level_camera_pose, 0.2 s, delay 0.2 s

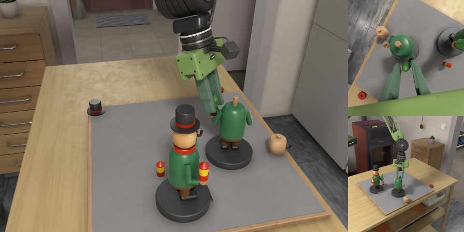R 89 381 585, 28 94 -19, -55 0 -84, 26. Camera 1319, 0 56 83, 100 0 0
R522595396528594481445500416026

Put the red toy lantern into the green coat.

R521587395
